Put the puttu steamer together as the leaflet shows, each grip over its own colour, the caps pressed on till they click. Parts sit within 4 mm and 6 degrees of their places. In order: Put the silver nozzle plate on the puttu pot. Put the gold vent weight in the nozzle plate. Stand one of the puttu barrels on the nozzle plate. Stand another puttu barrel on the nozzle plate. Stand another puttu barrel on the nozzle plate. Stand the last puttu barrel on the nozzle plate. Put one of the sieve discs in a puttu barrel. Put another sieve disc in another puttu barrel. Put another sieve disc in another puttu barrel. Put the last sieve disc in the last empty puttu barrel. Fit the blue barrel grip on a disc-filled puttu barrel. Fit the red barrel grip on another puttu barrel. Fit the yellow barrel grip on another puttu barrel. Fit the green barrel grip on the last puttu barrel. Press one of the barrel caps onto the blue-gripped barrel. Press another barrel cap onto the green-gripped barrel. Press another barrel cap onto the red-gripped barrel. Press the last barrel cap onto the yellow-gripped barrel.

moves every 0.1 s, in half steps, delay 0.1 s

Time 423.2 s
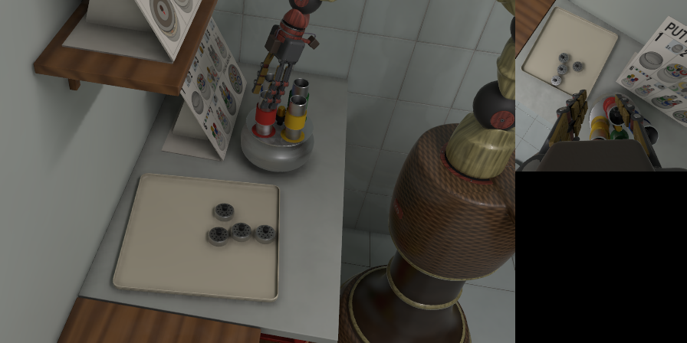C544 R521722547473595486454500589059e630608537

R461570427504516489500
R468574431505516487500
R474582432503516486500
R477584436503516486500
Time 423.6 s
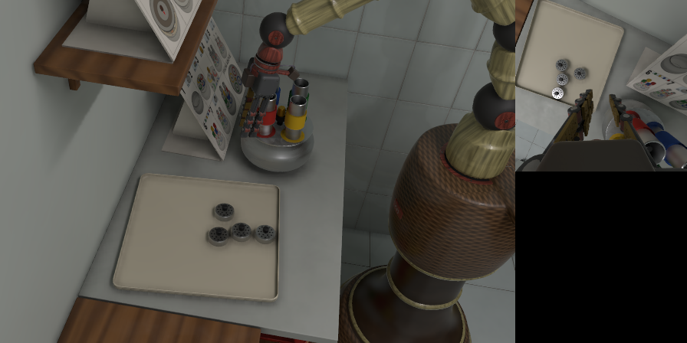C544 R510738529483598495467499594034e613616531

R480586438503516486500
R482584439502516488500
R483582442501514489500
R482578446500510491500
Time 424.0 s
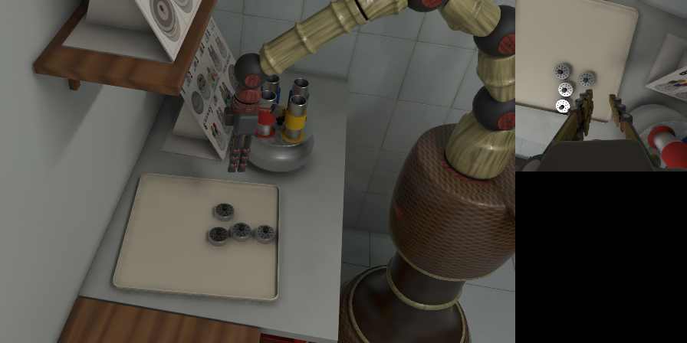C544 R505757515494600499479500598034e597629523

R485566454499506495500
R489552464499504497500
R493534475
R498522487
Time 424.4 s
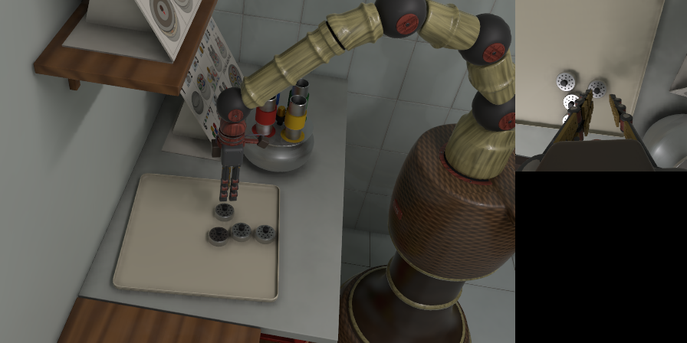C544 R501772504499600500484500599034e587640517

R500508496
R502502501
hold
hold
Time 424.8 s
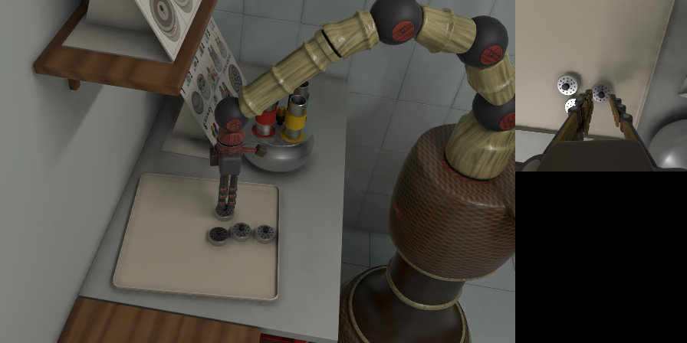C544 R501776502499600500485500599034e586643516

hold
hold
hold
R501496505
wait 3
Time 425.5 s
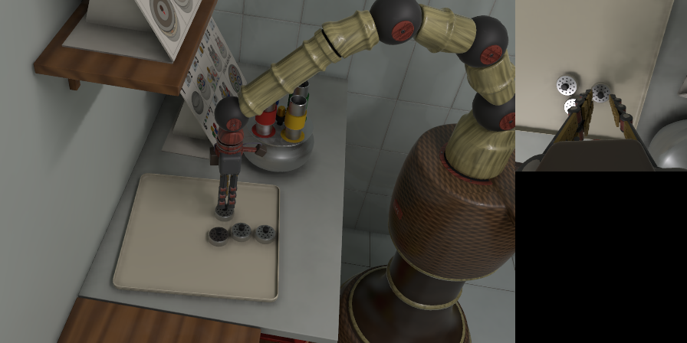C544 R501776503499600500484500599034e586643516

R502504504500500500492
R502514504
R503526502
R502530501
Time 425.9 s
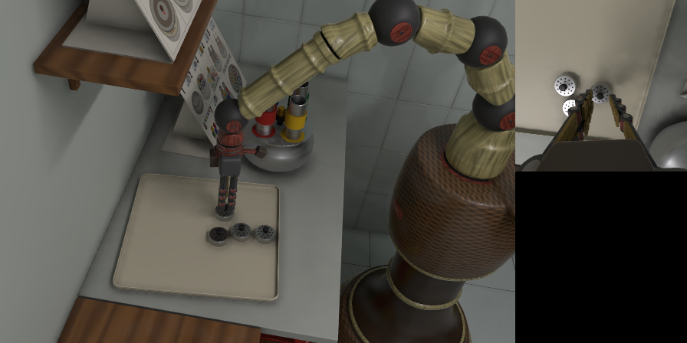C544 R501778503499600500484500599034e585644516

R503528502499500502487
R502520504
hold
R502498501500500500500
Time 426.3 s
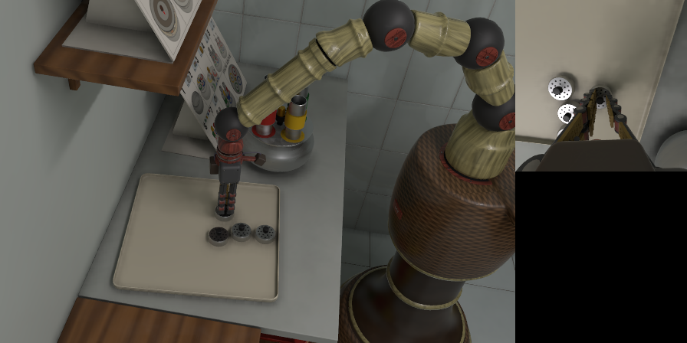C544 R501784503499600500484500599020e583647516

R502496501500500500480
hold
hold
hold
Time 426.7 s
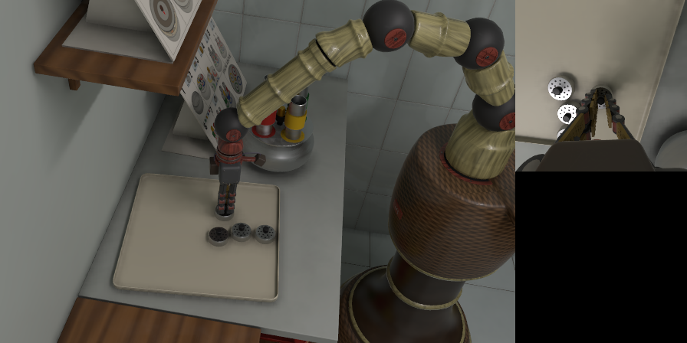C544 R501784503499600500484500599015e583647516

hold
hold
hold
hold
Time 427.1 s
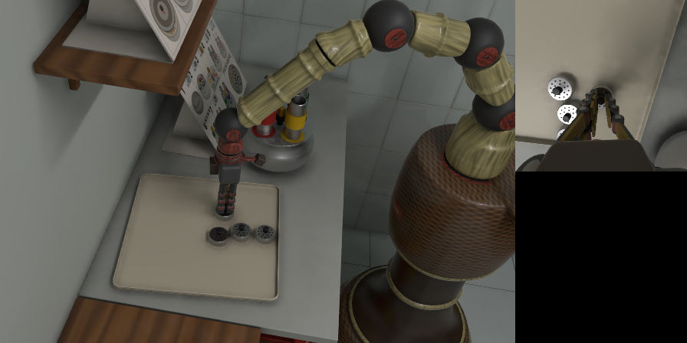C544 R501784503499600500484500599013e583647516

R501482503
R503466506
R504454521502500501500
R506452538
